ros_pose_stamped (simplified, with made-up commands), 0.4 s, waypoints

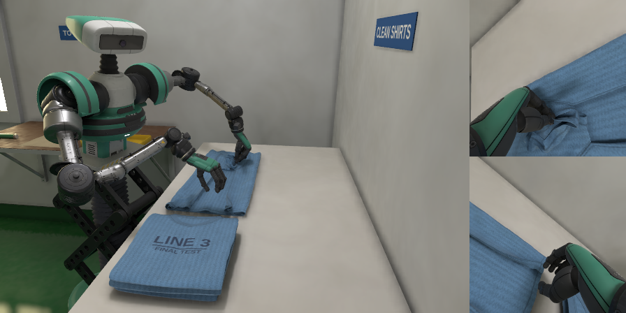R 458 -20 89, 16 4 -99, 96 24 16, 26, tips 15 26 124, 21 68 125, 4 68 125, -13 68 121, -28 70 109. L 364 408 36, -40 -17 -90, -79 -43 43, 0, tips 14 -44 125, 22 -50 125, 5 -49 127, -13 -47 122, -28 -49 110. Base. Camera 971 -1028 589, -37 87 -32, 92 39 0
right_pose: {position: {x: 0.4581, y: -0.0204, z: 0.0889}, orientation: {x: 0.611, y: 0.787, z: 0.064, w: 0.052}}
right_gripper: {position: 0.0265}
right_thumb: {thumb_x: 0.0151, thumb_y: 0.0261, thumb_z: 0.1240}
right_index: {index_x: 0.0214, index_y: 0.0677, index_z: 0.1252}
right_middle: {middle_x: 0.0045, middle_y: 0.0675, middle_z: 0.1249}
right_ring: {ring_x: -0.0127, ring_y: 0.0677, ring_z: 0.1213}
right_little: {little_x: -0.0275, little_y: 0.0701, little_z: 0.1088}
left_pose: {position: {x: 0.3644, y: 0.4079, z: 0.0364}, orientation: {x: 0.837, y: -0.501, z: -0.131, w: 0.177}}
left_gripper: {position: 0.0000}
left_thumb: {thumb_x: 0.0137, thumb_y: -0.0441, thumb_z: 0.1251}
left_index: {index_x: 0.0215, index_y: -0.0498, index_z: 0.1255}
left_middle: {middle_x: 0.0051, middle_y: -0.0494, middle_z: 0.1267}
left_ring: {ring_x: -0.0128, ring_y: -0.0470, ring_z: 0.1215}
left_little: {little_x: -0.0279, little_y: -0.0488, little_z: 0.1096}
base: {forward: 0.0000, left: 0.0000, turn_left: 0.000}

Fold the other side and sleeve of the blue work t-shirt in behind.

right_pose: {position: {x: 0.4581, y: -0.0204, z: 0.0889}, orientation: {x: 0.611, y: 0.787, z: 0.069, w: 0.054}}
right_gripper: {position: 0.0264}
right_thumb: {thumb_x: 0.0150, thumb_y: 0.0262, thumb_z: 0.1240}
right_index: {index_x: 0.0212, index_y: 0.0680, index_z: 0.1250}
right_ring: {ring_x: -0.0126, ring_y: 0.0676, ring_z: 0.1215}
right_little: {little_x: -0.0274, little_y: 0.0702, little_z: 0.1088}
left_pose: {position: {x: 0.3609, y: 0.4069, z: 0.0358}, orientation: {x: 0.837, y: -0.501, z: -0.131, w: 0.177}}
left_thumb: {thumb_x: 0.0200, thumb_y: -0.0817, thumb_z: 0.1059}
left_index: {index_x: 0.0184, index_y: -0.0275, index_z: 0.1150}
left_middle: {middle_x: 0.0047, middle_y: -0.0372, middle_z: 0.1203}
left_ring: {ring_x: -0.0128, ring_y: -0.0469, ring_z: 0.1215}
left_little: {little_x: -0.0278, little_y: -0.0487, little_z: 0.1096}
base: {forward: 0.0003, left: 0.0002, turn_left: 0.000}
